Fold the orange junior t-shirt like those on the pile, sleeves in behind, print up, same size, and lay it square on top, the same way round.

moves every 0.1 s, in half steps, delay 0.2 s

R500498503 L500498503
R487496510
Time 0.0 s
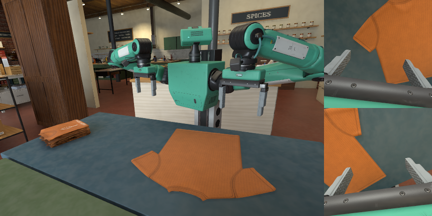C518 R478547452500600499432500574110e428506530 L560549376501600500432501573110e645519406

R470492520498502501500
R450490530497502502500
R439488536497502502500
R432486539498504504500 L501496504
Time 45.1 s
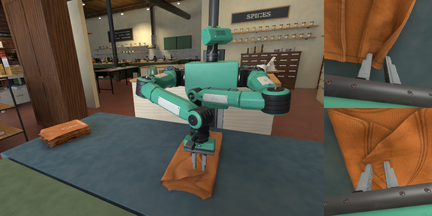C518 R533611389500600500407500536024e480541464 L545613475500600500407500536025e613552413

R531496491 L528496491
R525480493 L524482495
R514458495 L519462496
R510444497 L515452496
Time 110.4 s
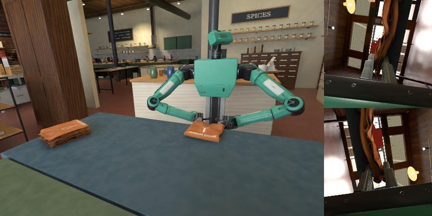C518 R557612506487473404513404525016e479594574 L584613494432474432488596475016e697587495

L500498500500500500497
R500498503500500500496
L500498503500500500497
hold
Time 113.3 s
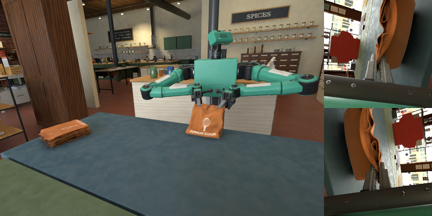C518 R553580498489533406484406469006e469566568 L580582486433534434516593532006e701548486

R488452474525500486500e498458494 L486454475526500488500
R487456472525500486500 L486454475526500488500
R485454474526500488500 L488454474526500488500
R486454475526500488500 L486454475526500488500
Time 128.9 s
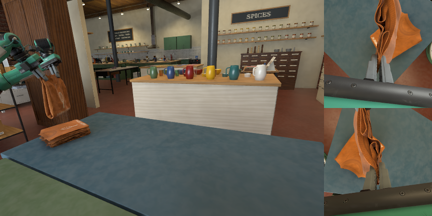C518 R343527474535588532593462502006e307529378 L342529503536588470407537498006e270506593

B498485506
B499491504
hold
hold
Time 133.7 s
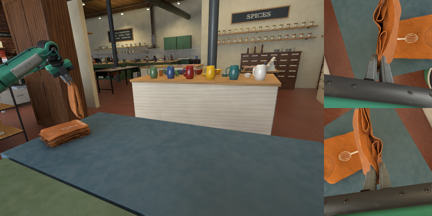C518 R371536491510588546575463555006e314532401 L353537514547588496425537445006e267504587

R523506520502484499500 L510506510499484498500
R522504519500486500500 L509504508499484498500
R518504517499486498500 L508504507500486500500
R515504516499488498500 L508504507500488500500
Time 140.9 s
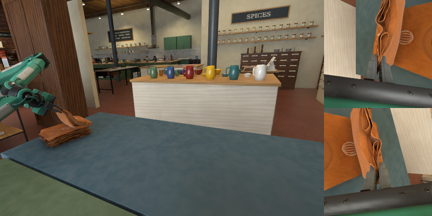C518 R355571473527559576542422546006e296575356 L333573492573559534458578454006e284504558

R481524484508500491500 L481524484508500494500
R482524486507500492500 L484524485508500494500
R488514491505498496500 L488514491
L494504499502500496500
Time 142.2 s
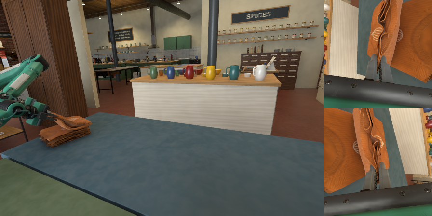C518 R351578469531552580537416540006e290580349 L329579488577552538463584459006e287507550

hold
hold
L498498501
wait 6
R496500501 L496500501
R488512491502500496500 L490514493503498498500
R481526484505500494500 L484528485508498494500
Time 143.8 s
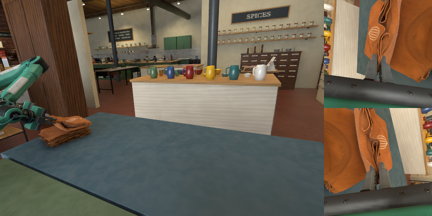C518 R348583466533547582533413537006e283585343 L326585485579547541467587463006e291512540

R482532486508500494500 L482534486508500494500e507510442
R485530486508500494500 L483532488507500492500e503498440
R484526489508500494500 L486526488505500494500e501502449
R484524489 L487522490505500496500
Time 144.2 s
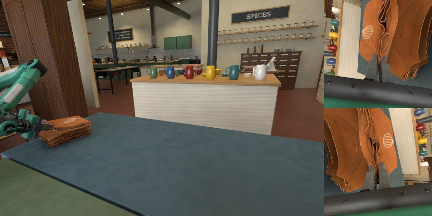C518 R345591462535541584529410532006e275588339 L323593482581540543472591469006e292513529

R488520491502500496500 L487520492503498498500
R491514494502500496500 L488516494503500498500
R493508498 L492508496
R494502499502500499500
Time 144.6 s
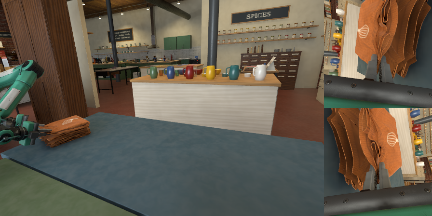C518 R343596460536537586526408529006e271590336 L320597479582537545474592471006e293517522

hold
hold
hold
hold
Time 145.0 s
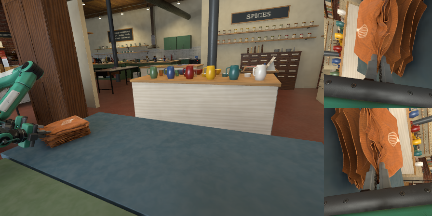C518 R342597459537536586525407528006e270590335 L320598479582536545474593472006e293517522

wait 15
R498496501500500500518 L498498501500500500518
hold
R498496501 L498500501500500500500
R497496500 L497500500
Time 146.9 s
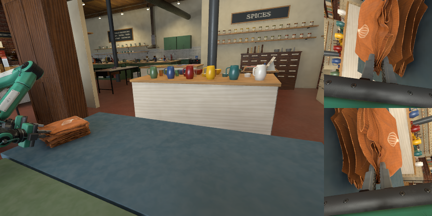C518 R342596459537536586525407528024e271590335 L320598479582536545475593472024e293517522

R495492494 L490496497
R490490487 L482492493
R487488480 L474490489
R486486478 L473488488
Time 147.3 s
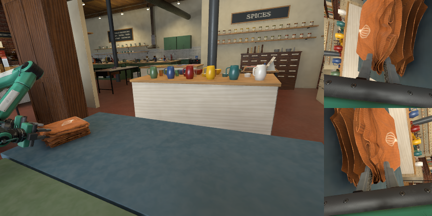C518 R342595458537536586525407528024e270589334 L319597478582536545475593473024e293517521

R486486475 L473488488
R486486475 L472486489e497494482
R487486472 L470486487e492478473
R484486472 L469484486e487468462
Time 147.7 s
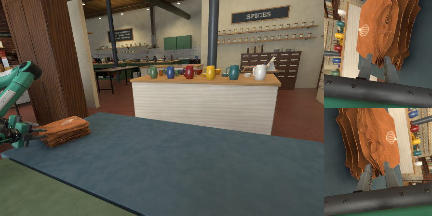C518 R339593452537536586525407528024e266585329 L313595475582536545474593472024e293516518

R484486472 L469486486e489474468
R485486474 L470486487
R491490484 L482492493
L492496499
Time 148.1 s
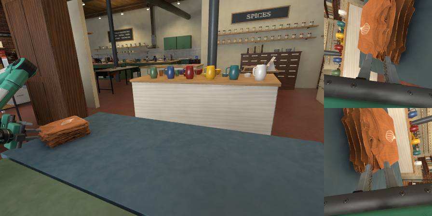C518 R336591446537536586525407528024e262581324 L307592472582536545475593472024e290512512

hold
hold
R500486500494502502500 L497486502495498504500e493472508
R502472496489502506500 L496472505492498509500e484450515
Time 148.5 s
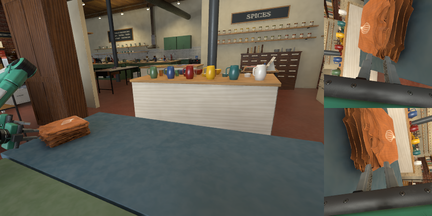C518 R336590445537536586525407528024e261580324 L307592472582536545475593472024e290512512

R504462495487502510500 L495462506488498511500e483446528
R505460496484502512500 L493460508486498515500e482446539
R506458498482504513500 L496458508485496516500e477440543
R505458496484504512500 L496458508486496515500e481450547
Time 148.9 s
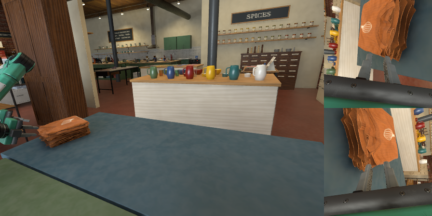C518 R337584444535546582531412535024e265576324 L306586472578546543468588465024e287501517

R502472496489502508500 L496472505492498509500
hold
L498498501
R498498501
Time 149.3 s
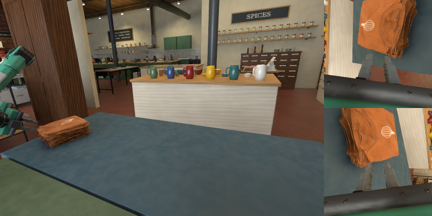C518 R338578443534554577538417542024e270573326 L306580473574554541462583459024e284494523

R498494501499500498540 L497494502498500501540
R502478503492502503540 L496478508493498508540
R507460500486502511540 L496460511488496514540
R510450500481504514540 L498448514483496518540
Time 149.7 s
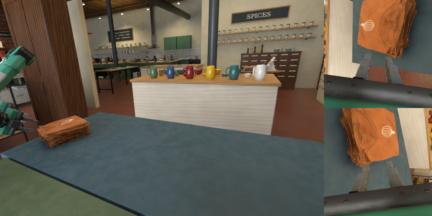C518 R339577443534556576538418543056e271572327 L306578473572556540461581458052e284494525

R513448500479504516540 L499446516482496519540
R514446502476504515500 L500446517482496519500
R517444502476504515500 L502446519481498522500
R518444504476502515500 L501446522481498522500e478492580
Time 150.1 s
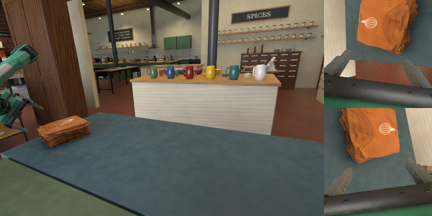C518 R341567443529570566548430553110e282566333 L306568476563570535452570447110e281490541

R520446507476502515500 L504446525483498523500
R523446510475502517500 L505446526483498523500
R524446512475502517500 L508446527483498523500
R526446515476502515500 L510448530481498522500
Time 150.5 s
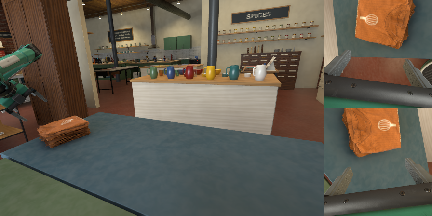C518 R346556444521583552556446563110e294556345 L307557481549583525442553438110e276489558

R526448515475502514500 L510448530481498522500
R525450516475502514500 L510448530484498522500
R526450518478502514500e536434571 L510450530486498521500e493510523
R526454518480502513500e527426565 L510452530484498519500e483510538
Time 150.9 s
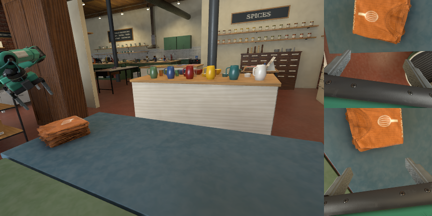C518 R352545447512592536562465570110e304544359 L310546487535593515436535431110e272492570

R525454516480502513500e519420561 L510456530483498518500
R524456515480502510500e513422560 L509458528485498516500
R522458516482502509500e509422561 L509460526488498517500
R520464513484502509500e503428558 L507462522489498516500
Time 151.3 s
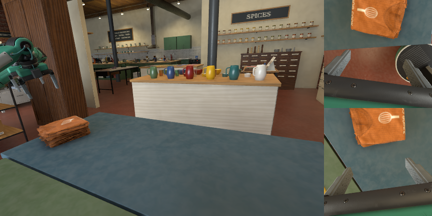C518 R358536450503597522565481573110e308528371 L312537493522598505434518427110e269494577

R516468511486502508500e500438553 L507468520490498513500
R509478506 L504480512
hold
R498498497500500500500 L499498498500500500500
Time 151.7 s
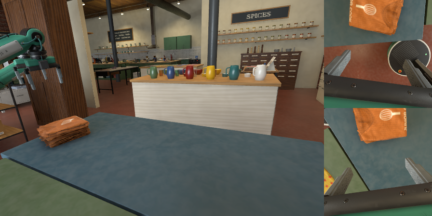C518 R361530452497599513567492574110e308517379 L314531497513599498433507426110e267495580

L498498497
hold
hold
hold
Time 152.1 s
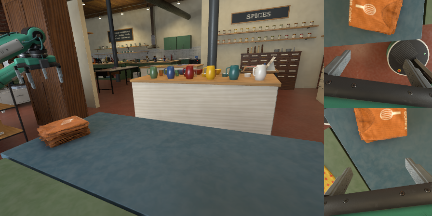C518 R361530452497599513567493574110e308515381 L314531497512599498433507426110e267496580

hold
L496500498
hold
hold
hold
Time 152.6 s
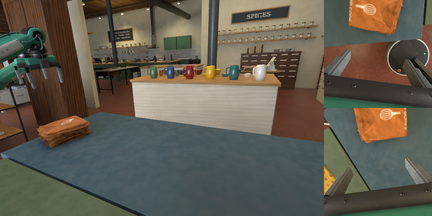C518 R361530452497599513567493574110e308515381 L314531497513599498433507426110e267496580

hold
hold
hold
hold
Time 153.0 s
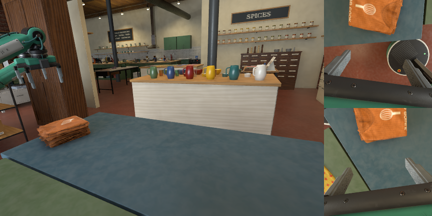C518 R361530452497599513567493574110e308515381 L314531497513599498433507426110e267496580

hold
hold
hold
hold
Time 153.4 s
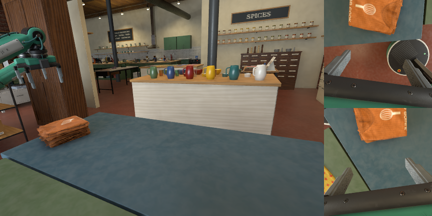C518 R361530452497599513567493574110e308515381 L314531497513599498433507426110e267496580

done
